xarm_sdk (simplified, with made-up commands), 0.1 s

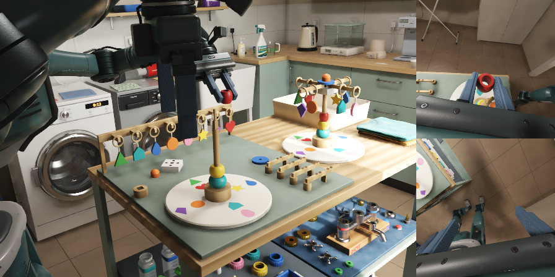R 339 -271 1237, 0 0 -100, 0 -100 0, 110. L 538 127 1153, 14 -77 -62, -98 -17 -1, 30. Base. Camera 252 -735 1372, 25 91 -34, 96 -28 -5
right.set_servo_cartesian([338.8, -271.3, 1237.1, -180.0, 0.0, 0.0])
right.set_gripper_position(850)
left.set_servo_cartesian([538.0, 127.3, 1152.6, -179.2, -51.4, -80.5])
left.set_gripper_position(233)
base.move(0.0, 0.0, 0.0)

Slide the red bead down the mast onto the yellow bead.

right.set_servo_cartesian([339.3, -271.0, 1236.9, -180.0, 0.0, 0.0])
left.set_servo_cartesian([517.1, 121.6, 1155.1, -179.4, -52.6, -84.7])
left.set_gripper_position(0)
base.move(-0.1, 0.1, 0.0)
